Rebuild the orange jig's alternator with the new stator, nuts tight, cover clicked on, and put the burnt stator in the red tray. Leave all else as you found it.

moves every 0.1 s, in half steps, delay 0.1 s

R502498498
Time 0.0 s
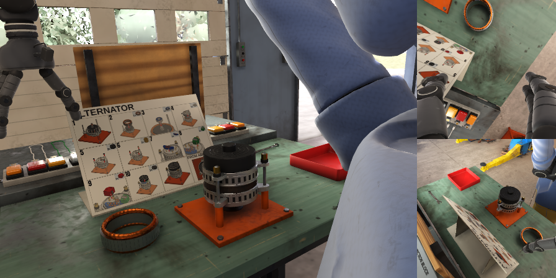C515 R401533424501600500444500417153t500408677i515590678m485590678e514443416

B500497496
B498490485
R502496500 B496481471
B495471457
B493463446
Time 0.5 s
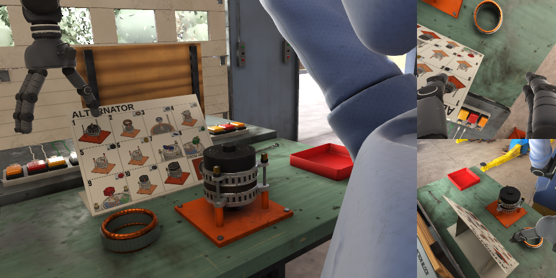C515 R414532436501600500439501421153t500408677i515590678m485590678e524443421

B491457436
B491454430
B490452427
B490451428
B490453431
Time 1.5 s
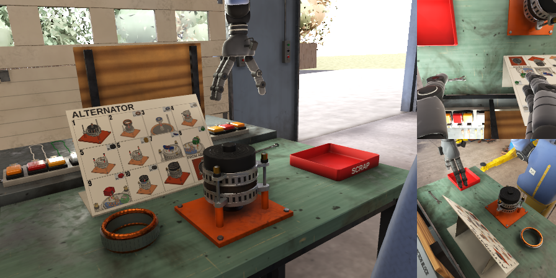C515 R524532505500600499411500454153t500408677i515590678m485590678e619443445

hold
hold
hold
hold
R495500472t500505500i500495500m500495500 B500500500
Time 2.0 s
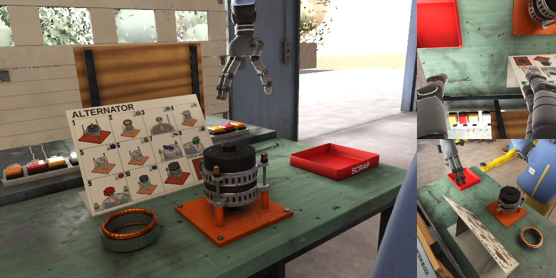C515 R530533507501600500410500456153t500408677i515590678m485590678e624443445

R482504442
R475506413502498502500t500505500i500496500m500496500
R470508398t500501500i500501500m500501500
R469508388t500506502i500495501m500495501e512498498
R466510382t500502500i500498500m500498500e503496495
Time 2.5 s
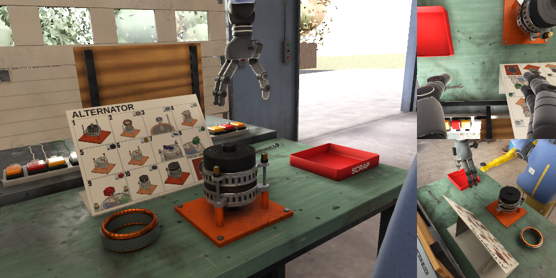C515 R526534492500600501411500455149t500414677i515585678m485585678e629442445

R468510382498498500500t500507502i500494502m500494502e500498498
R468510386t500499499i500501499m500501499e496502501
R469510388t500505501i500496501m500496501e490502502
R468510386t500497499i500502499m500502499e484502503
R468508382496498501500t500497499e480502501
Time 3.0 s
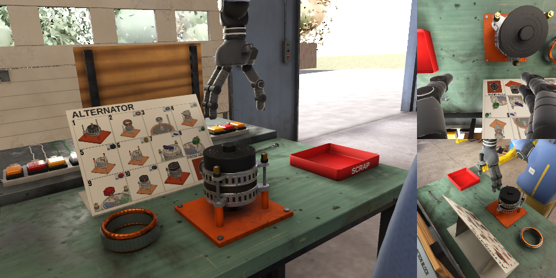C515 R517538462500600501411501455141t500418678i515581679m485581679e628441443

R468510382e474504500
R469510388t500498499i500501499m500501499e470504501
R470510398498498500500e467504499
R476506417e474504500
R484504442e480504503
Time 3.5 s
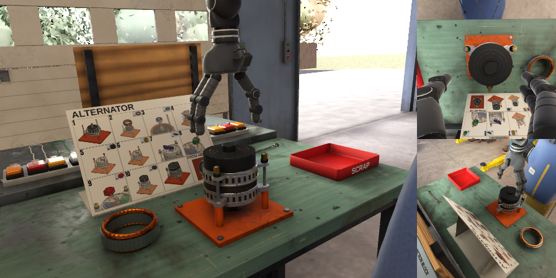C515 R509541430500600501412501453145t500416677i515583678m485583678e621440441

R493502469e491504506
R496500489
hold
hold
hold
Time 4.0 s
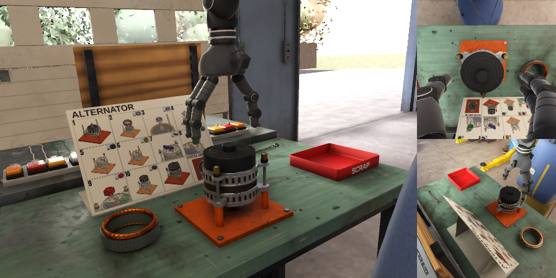C515 R507542425500600500412500453145t500416677i515583678m485583678e618440440

hold
R499498496
R499496494
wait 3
R503520506500502500500t500502500i500499500m500499500
R508542511t500510502i500493502m500493502
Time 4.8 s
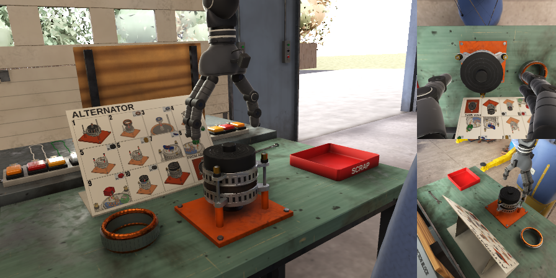C515 R507541424500600500412500453145t500416677i515583678m485583678e618440440

R511560514500502500500t500504500i500497500m500497500
R508562511500504500500t500507501i500494501m500494501e496528533
R505554503t500516502i500487502m500487502
R502540498t500499500i500499500m500499500
R499522496t500507501i500493501m500493501
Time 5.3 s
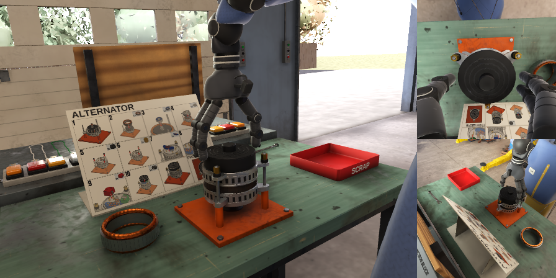C515 R509556428500600500410500456126t500426678i515575679m485575679e617447448

Rt500491497i500507498m500506498
Rt500493498
Rt500492497i500506498
R500498498t500506499i500498499m500498499
Rt500516500i500489500m500488500
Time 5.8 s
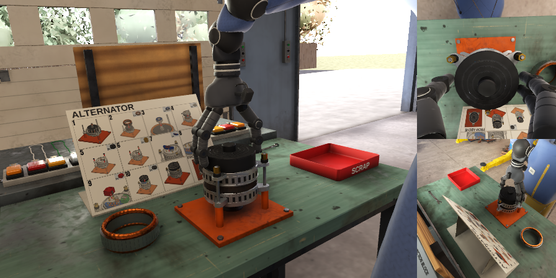C515 R509559427500600500410500455135t500420677i515577678m485577678e617448450

Ri500488500m500488500
Rt500506501i500488500m500488500
Rt500502502i500496501m500495501
Rt500516502i500487502m500485502
Rt500530501i500478502m500476502
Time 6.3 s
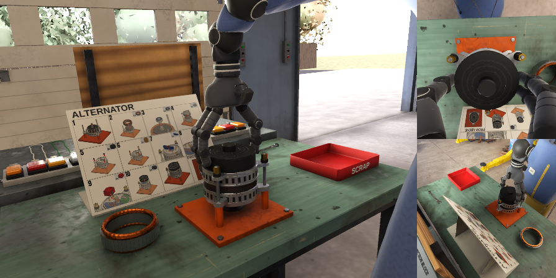C515 R509559427500600500410500455120t500428676i515570678m485571677e616448450

Rt500534500i500475501m500473501
R500496498t500536498i500472500m500470500
R500486498
R500470498
R500450498
R500442498e514476475
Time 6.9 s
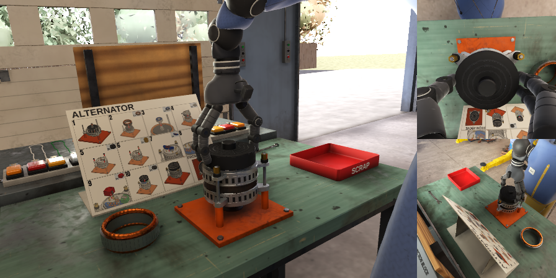C515 R509556428500600500410500456117t500430677i515569678m485570678e617447449

R505442505500504500500e518476475
R511450516500508500500
R522472535500514498500
R533494551500520498500
R542508570500526500500e543516523
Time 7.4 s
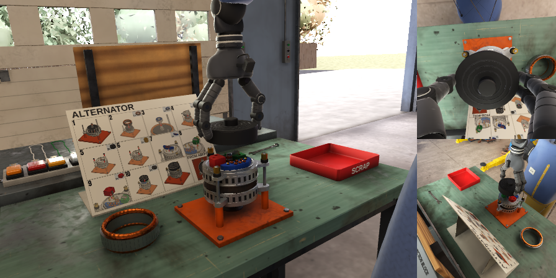C515 R512544432500600500408500461117t500430677i515569678m485570678e623442444

R551512585502530500500e551518528
R556516590502530500500e552522530
R554522590502530500500e548526530
R554540590502536500500e545516517
R552556589502540498500e540516518
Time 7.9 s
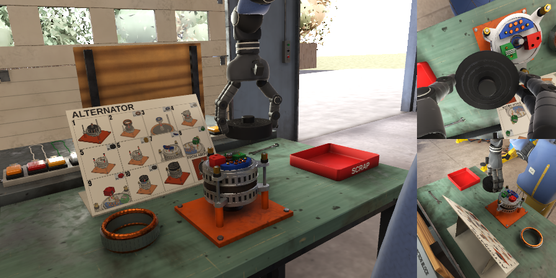C515 R526548454500600499401500487117t500430677i515569678m485570678e637448452

R549568583502542500500e534534535
R548580581502542500500e535550549
R542590570502536500500e527556552
R531594553502528500500e519562554
R517594528502518500500e510568557
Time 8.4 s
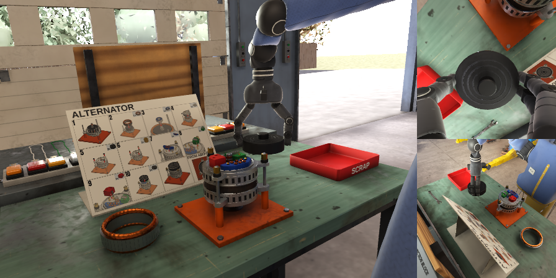C515 R539568477500600499403500523117t500430677i515569678m485570678e646458462

R508590509502508500500
R500568500
R499546496
R499532496
R499522496
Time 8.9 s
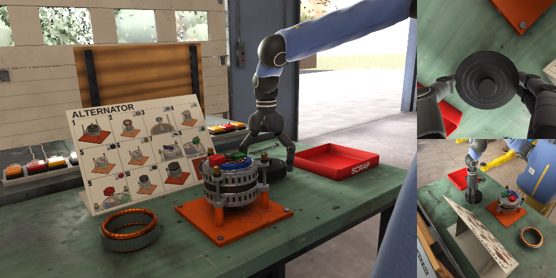C515 R542590481500600500405500532117t500430677i515569678m485570678e646471472

R500512498
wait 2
Rt500528500i500480501m500478501
Rt500516504i500489503m500487503
Rt500497504i500497503m500497503
Rt500482501i500515502m500514502
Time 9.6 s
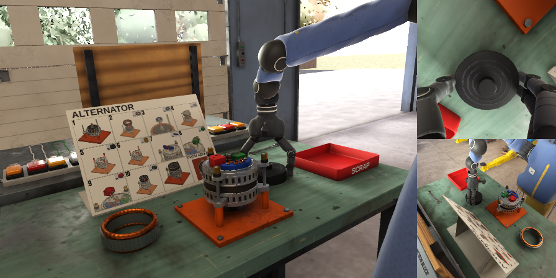C515 R542592481500600500405500531117t500430677i515569678m485570678e646473474

Rt500480498i500520499m500519499
Rt500486498m500517498
Ri500509498m500509498
Rt500497499
Rt500497499
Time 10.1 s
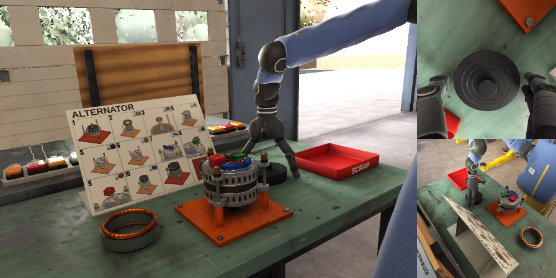C515 R542593481500600500405500531153t500410677i515589678m485589678e646473474

R498484498t500506499i500492500m500492500e501492494
R498458498t500512500i500488500m500488500e506478485
R500434498i500489500m500488500e508470478
R500424500t500509499i500490499m500489499e510470476
R502434510500504500500t500507500i500490500m500489500e507476481
